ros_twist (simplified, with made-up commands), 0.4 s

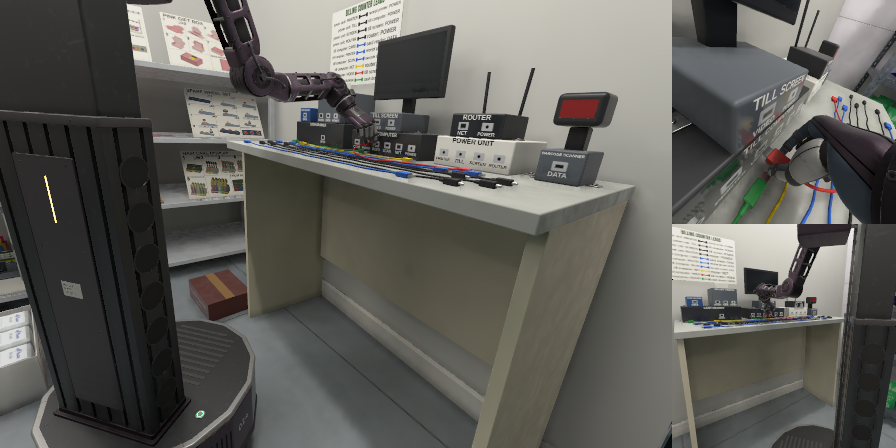R 434 -475 888, 34 -20 -92, -50 -86 0, 6, tips 15 29 106, 14 57 106, 6 38 52, -9 36 47, -18 35 43. Base. Camera -563 -604 939, 93 20 -31, 23 -97 6

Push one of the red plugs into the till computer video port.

twist: {linear: {x: -0.004, y: 0.002, z: 0.002}, angular: {x: 0.00, y: 0.00, z: 0.00}}
gripper: {position: 0.000}
thumb: {thumb_x: -0.004, thumb_y: -0.018, thumb_z: 0.010}
index: {index_x: -0.004, index_y: 0.018, index_z: 0.010}
middle: {middle_x: 0.000, middle_y: -0.003, middle_z: 0.003}
ring: {ring_x: 0.000, ring_y: 0.000, ring_z: 0.000}
little: {little_x: 0.000, little_y: 0.000, little_z: 0.000}
cmd_vel: {linear: {x: 0.000, y: 0.000}, angular: {z: 0.000}}
